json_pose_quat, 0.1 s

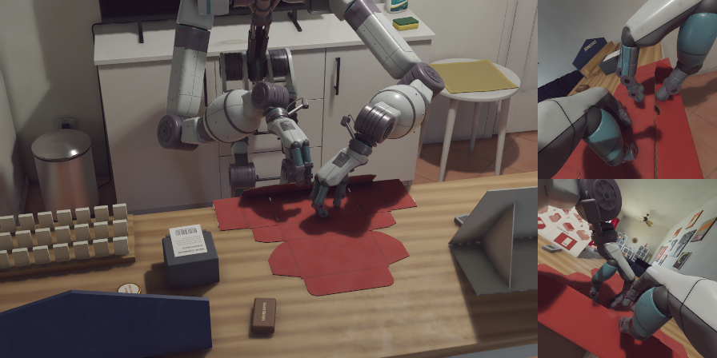R 743 -26 855, 39 11 -91, 91 7 40, 22, tips 22 39 152, 30 81 155, 6 81 154. L 812 34 803, -4 -4 -100, -50 86 -2, 40, tips 22 -28 153, 30 -88 155, 6 -89 154. Base. Camera 2344 -413 1902, -83 15 -54, 18 98 0
{"right": {"position": [0.743, -0.026, 0.855], "rotation": [0.111, 0.660, 0.721, 0.177], "gripper": 0.022, "thumb": [0.022, 0.039, 0.152], "index": [0.030, 0.081, 0.155], "middle": [0.006, 0.081, 0.154]}, "left": {"position": [0.812, 0.034, 0.803], "rotation": [0.024, 0.261, -0.965, 0.015], "gripper": 0.040, "thumb": [0.022, -0.028, 0.153], "index": [0.030, -0.088, 0.155], "middle": [0.006, -0.089, 0.154]}, "base": [0.000, 0.000, 0.000]}

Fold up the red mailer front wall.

{"right": {"position": [0.752, -0.027, 0.849], "rotation": [0.108, 0.661, 0.721, 0.176], "gripper": 0.016, "thumb": [0.022, 0.044, 0.151], "middle": [0.006, 0.081, 0.155]}, "left": {"position": [0.811, 0.035, 0.788], "rotation": [0.026, 0.259, -0.965, 0.019], "gripper": 0.041, "thumb": [0.020, -0.027, 0.153], "middle": [0.007, -0.090, 0.155]}}
